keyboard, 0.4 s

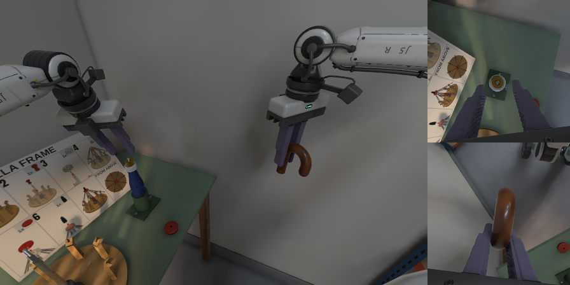R 182 295 368, 0 100 0, -89 0 -46, 22. L -272 315 434, 6 94 35, 100 -7 1, 45. Base. Camera 601, 0 56 83, 100 0 0

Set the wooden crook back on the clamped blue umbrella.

R> x22 B 2 0 1.3
